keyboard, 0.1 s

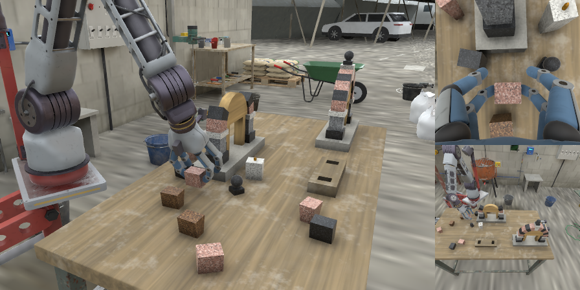R -48 367 797, 19 91 37, 89 0 -46, 66, tips 18 -41 146, 18 41 146, -18 28 146, -18 -28 146. Base. Camera 423, 0 35 94, 100 0 0

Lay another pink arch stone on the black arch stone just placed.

> d2 r25 w5 i3 l2
